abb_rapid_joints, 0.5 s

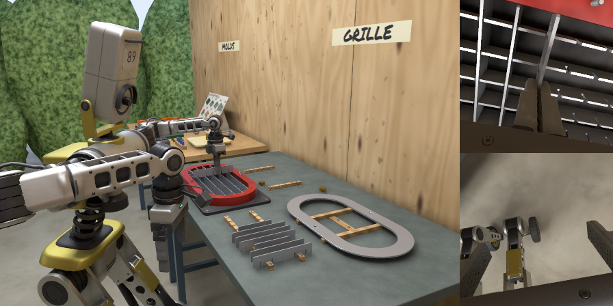R joints 139 70 -126 127 -71 89 -128, 328 -280 156, 0 0 -100, 0 -100 0, 110. L joints 104 112 -98 110 -93 96 30, 248 535 78, 0 0 -100, 53 -85 0, 2. Torso joints 346. Base. Camera 589 -947 569, -18 95 -27, 98 18 -4
T_ROB_R: MoveAbsJ [138.9,69.7,-126.0,127.1,-71.3,89.5,-127.9], vmax, fine, tool0;
T_ROB_R: g_MoveTo 110.0;
T_ROB_L: MoveAbsJ [103.6,111.6,-97.7,109.7,-92.9,96.3,30.5], vmax, fine, tool0;
T_ROB_L: g_MoveTo 2.1;
Set_torso [346.0];
Set_base [0.0,0.0,0.0];

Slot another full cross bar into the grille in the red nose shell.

T_ROB_L: MoveAbsJ [102.7,111.8,-99.0,109.7,-93.4,94.2,30.4], vmax, fine, tool0;
T_ROB_L: g_MoveTo 0.1;
